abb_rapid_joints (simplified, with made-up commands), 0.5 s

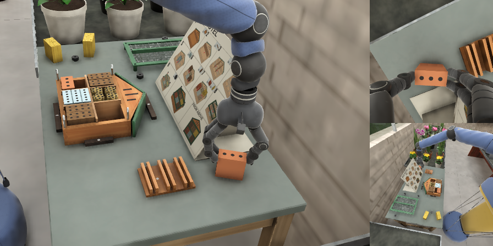R joints 87 56 -121 56 -60 16 -49, 793 -781 69, 0 0 -100, -81 59 0, 67, tips 0 -46 176, 15 44 176, -15 44 175. Torso joints 907. Base. Camera 281 -1409 754, 40 69 -60, 89 -45 7
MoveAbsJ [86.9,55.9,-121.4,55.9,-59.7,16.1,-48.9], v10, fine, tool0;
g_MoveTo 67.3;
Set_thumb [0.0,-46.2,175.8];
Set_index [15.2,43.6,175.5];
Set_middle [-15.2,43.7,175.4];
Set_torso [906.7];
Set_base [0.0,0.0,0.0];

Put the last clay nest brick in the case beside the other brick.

MoveAbsJ [89.1,57.2,-121.2,58.1,-61.5,15.1,-48.8], v20, fine, tool0;
g_MoveTo 52.4;
Set_thumb [0.0,-19.3,168.8];
Set_index [15.2,23.8,171.1];
Set_middle [-15.2,24.2,170.5];
